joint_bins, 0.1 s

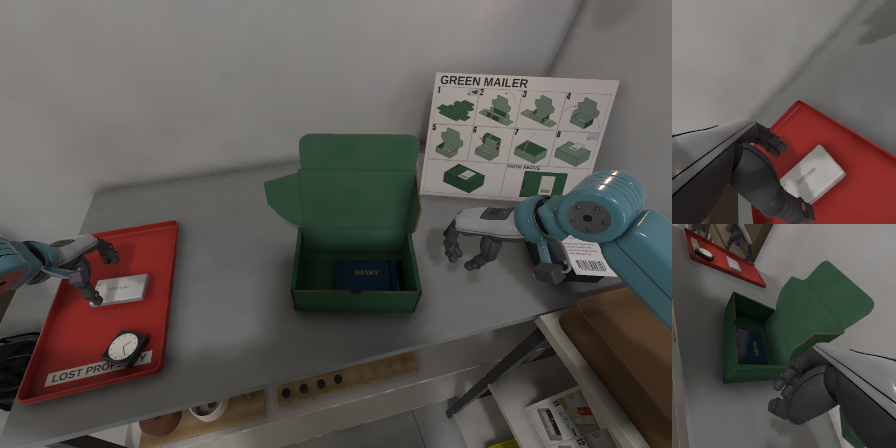R joints 30 46 -26 115 59 -74 -6, 458 -220 958, 0 0 -100, 71 70 0, 12, tips 15 33 125, 21 61 126, 4 60 125. L joints 43 77 -64 101 43 -40 54, 468 451 882, 0 0 -100, -98 -18 0, 78, tips 15 0 124, 21 -92 126, 4 -93 126. Torso joints 357. Base. Head 0 48. Camera 130 0 1411, 67 0 -74, 0 -100 0

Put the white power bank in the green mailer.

128 128 128 128 128 128 128 33 128 128 128 128 128 128 128 128 128 126 126 127 125 125 131 130 173 129 119 129 128 133 129 128 132 128 128 128 128 128 128 128
